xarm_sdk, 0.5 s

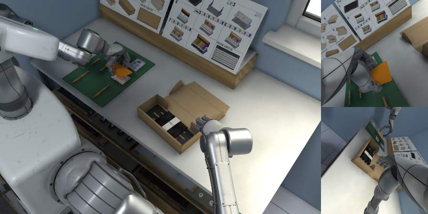R 557 -193 897, 34 0 -94, 11 99 5, 104, tips 7 -26 126, 25 129 124, 7 129 125, -12 129 121. L 563 344 881, 2 -7 -100, -100 -9 -1, 53, tips 12 -10 134, 25 -79 136, 7 -79 135, -11 -79 132. Base. Camera -24 -508 1854, 45 45 -77, 72 -69 1
right.set_servo_cartesian([557.0, -192.7, 896.9, 177.3, 19.6, 172.7])
right.set_gripper_position(850)
right.move_thumb(6.9, -25.9, 125.6)
right.move_index(24.9, 128.6, 124.4)
right.move_middle(6.8, 129.0, 124.5)
right.move_ring(-11.7, 129.0, 120.8)
left.set_servo_cartesian([562.9, 343.6, 880.9, -179.5, -4.0, -85.0])
left.set_gripper_position(437)
left.move_thumb(11.9, -9.7, 134.0)
left.move_index(24.6, -79.4, 135.8)
left.move_middle(7.0, -79.2, 135.4)
left.move_ring(-10.9, -79.0, 131.5)
base.move(0.0, 0.0, 0.0)

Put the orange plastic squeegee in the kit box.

right.set_servo_cartesian([556.7, -193.0, 897.0, 177.2, 19.6, 172.7])
right.move_thumb(6.9, -26.7, 124.7)
right.move_index(24.8, 128.9, 124.3)
right.move_middle(6.7, 129.1, 124.5)
right.move_ring(-11.6, 129.1, 120.8)
left.set_servo_cartesian([564.9, 217.4, 880.6, -180.7, -4.1, -87.2])
left.set_gripper_position(317)
left.move_thumb(12.8, -23.3, 133.2)
left.move_index(24.0, -71.8, 134.7)
left.move_middle(6.8, -75.6, 134.9)
left.move_ring(-10.9, -77.7, 131.3)
